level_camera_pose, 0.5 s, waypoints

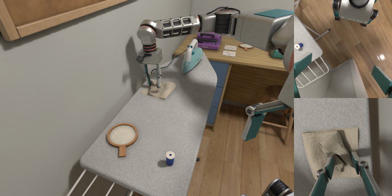R 17 506 811, 9 100 -3, -92 9 37, 46. L 205 267 151, 0 100 0, 35 0 -93, 144. Camera 1422, -2 60 80, 100 4 0
R504627453509600497408509537046 L551567288500600500535500407144

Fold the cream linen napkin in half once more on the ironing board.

R496617454487599507410485541078
